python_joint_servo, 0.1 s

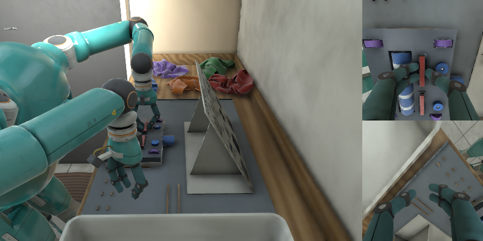R joints 91 95 -54 131 104 -90 -76, 379 -281 133, 0 0 -100, -73 69 0, 25, tips 0 -22 145, 12 20 146, -12 20 147. L joints 109 67 -81 131 -88 80 84, 379 138 62, 0 0 -100, 100 -6 0, 11, tips 0 13 145, 12 -16 147, -12 -14 146. Torso joints 401. Base. Camera 490 -807 606, 2 87 -49, 100 -2 0
right.servo_j([1.585, 1.651, -0.938, 2.292, 1.807, -1.575, -1.319])
right.gripper.move(0.025)
right.move_thumb(0.000, -0.022, 0.145)
right.move_index(0.012, 0.020, 0.146)
right.move_middle(-0.012, 0.020, 0.147)
left.servo_j([1.904, 1.177, -1.419, 2.282, -1.534, 1.394, 1.463])
left.gripper.move(0.011)
left.move_thumb(0.000, 0.013, 0.145)
left.move_index(0.012, -0.016, 0.147)
left.move_middle(-0.012, -0.014, 0.146)
torso.move(0.401)
base.move(0.000, 0.000, 0.000)

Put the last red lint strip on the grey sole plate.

right.move_middle(-0.012, 0.020, 0.146)
left.servo_j([1.908, 1.178, -1.416, 2.283, -1.529, 1.397, 1.463])
left.gripper.move(0.010)
left.move_index(0.012, -0.014, 0.147)
